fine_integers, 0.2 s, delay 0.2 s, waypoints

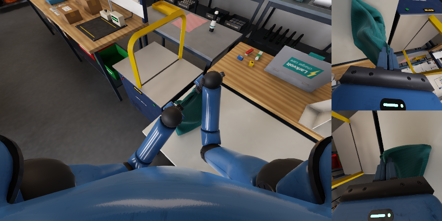R 585 -197 268, 53 -3 -85, -65 -66 -38, 7. L 434 -49 267, 59 -12 -80, 65 66 38, 7. Base. Head 0 60. Camera 97 0 845, 50 0 -87, 0 -100 0
58455,-19741,26778,-25811,11890,-7569,678,43433,-4907,26659,10791,22624,1966,686,0,0,0,16,10456

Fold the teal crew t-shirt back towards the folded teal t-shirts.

58655,-20141,28778,-24966,11850,-8093,218,43634,-5307,28659,10832,21999,2742,506,2,6,-1,23,10456
